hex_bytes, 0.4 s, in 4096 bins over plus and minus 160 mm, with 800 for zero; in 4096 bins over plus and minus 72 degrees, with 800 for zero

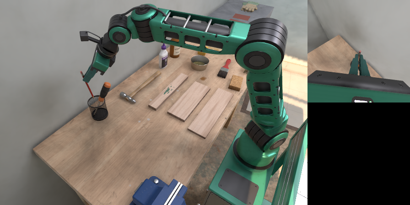R -266 488 630, -59 79 14, 0 -17 99, 6. Camera 751, 0 71 71, 100 0 0

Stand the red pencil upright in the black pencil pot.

7137A58EF800800800FFF
